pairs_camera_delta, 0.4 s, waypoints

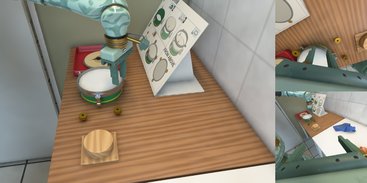R -210 204 109, 36 -13 92, 93 13 -34, 110. L -61 -46 720, 1 78 62, -48 55 -68, 36. Base. Camera 504, 0 -79 -62

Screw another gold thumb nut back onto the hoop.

R: position x=+0 y=+0 z=+0 | L: position x=-4 y=+33 z=-36 rotation rx=-0.1 ry=-33.1 rz=-26.6 | base forward=+0 left=+0 turn_left=+0.0
